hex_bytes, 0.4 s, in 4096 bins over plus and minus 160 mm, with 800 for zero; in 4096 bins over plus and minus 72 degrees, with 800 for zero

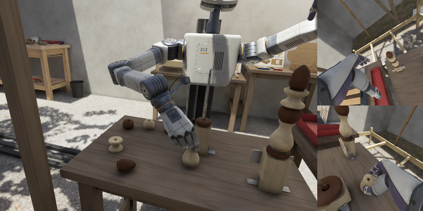R 122 329 538, 43 89 15, 33 1 -95, 26, tips 15 19 125, 15 76 126, 6 43 74, -10 40 66, -22 39 60. L 442 -66 564, 0 100 0, 8 0 100, 96, tips 15 12 123, 21 -106 124, 4 -106 125, -13 -107 122, -28 -104 102. Base. Camera 1131, 1 35 94, 100 -4 0

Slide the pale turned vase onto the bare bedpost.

7E97FF824800800800FFF80786F7E880E76F7E98007FF7EE8008007F38058007F3800800800800800800000800800800800800800800800800800800800800800800800800800
